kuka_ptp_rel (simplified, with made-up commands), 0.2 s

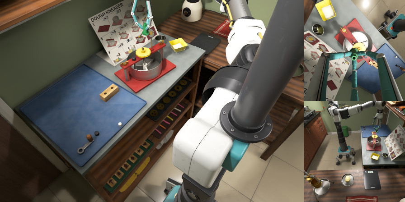R joints 104 59 -94 83 99 -97 -76, 608 -448 1112, -1 6 -100, -19 98 6, 16, tips 0 -15 198, 12 7 199, -12 7 198. Torso joints 419. Base. Camera -32 250 1677, 42 -47 -78, -78 -63 -5

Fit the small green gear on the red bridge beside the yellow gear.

PTP_REL {A1 -0.33, A2 0.21, A3 0.02, A4 0.19, A5 -0.17, A6 0.29, A7 -0.05}
GRIP(21.5)
